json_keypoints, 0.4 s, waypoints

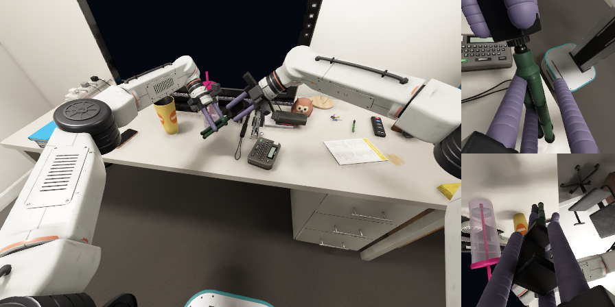R 681 95 238, -2 73 -68, -89 -32 -32, 42. L 670 154 175, -50 -60 -63, -87 31 38, 43. Camera 137 15 594, 69 12 -72, 17 -99 0
{"right": {"points": [683.7, 6.7, 319.2, 709.1, 104.5, 247.5, 653.8, 84.7, 227.6]}, "left": {"points": [729.8, 225.5, 250.3, 643.2, 163.7, 186.6, 697.5, 144.1, 162.6]}}

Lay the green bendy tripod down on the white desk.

{"right": {"points": [683.7, 4.9, 317.7, 693.1, 90.2, 233.1, 671.6, 94.9, 238.4]}, "left": {"points": [729.7, 226.2, 250.9, 646.6, 163.4, 185.4, 693.6, 145.6, 165.3]}}
